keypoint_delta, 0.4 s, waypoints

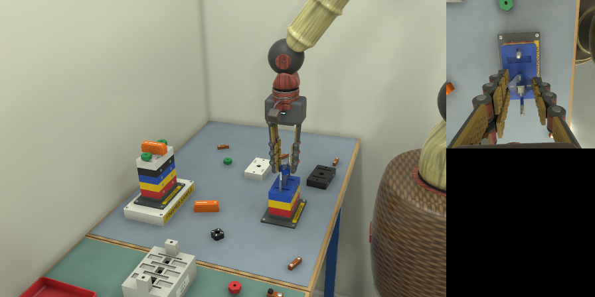R 131 557 1005, 1 100 0, 92 0 -40, 31. Camera 705, -2 45 89, 100 5 0

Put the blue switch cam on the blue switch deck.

R501538500488500505509501496
